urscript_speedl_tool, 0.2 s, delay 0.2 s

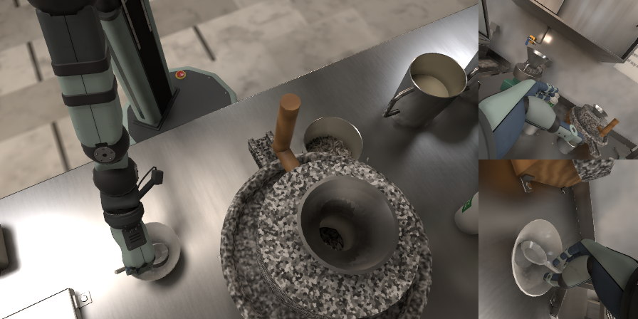R -204 715 121, -34 92 -18, 53 3 -85, 11, tips 13 22 105, 13 54 105, 6 36 62, -8 33 55. L 280 351 737, -48 12 -87, -88 0 48, 81, tips 13 10 103, 18 -89 104, 3 -89 105, -11 -90 102. Camera 768, -1 91 42, 100 1 0

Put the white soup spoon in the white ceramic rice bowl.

speedl(in_tool([-0.017, 0.000, -0.093, 0.00, 0.00, 0.00]), a=5) # right
rq_move(232) # right
set_thumb([0.000, 0.005, 0.003]) # right
set_index([0.000, 0.000, 0.000]) # right
set_middle([0.000, 0.000, 0.000]) # right
set_ring([0.000, 0.000, 0.000]) # right
speedl(in_tool([0.000, 0.000, 0.000, 0.00, 0.00, 0.00]), a=5) # left
rq_move(0) # left
set_thumb([0.000, 0.000, 0.000]) # left
set_index([0.000, 0.000, 0.000]) # left
set_middle([0.000, 0.000, 0.000]) # left
set_ring([0.000, 0.000, 0.000]) # left
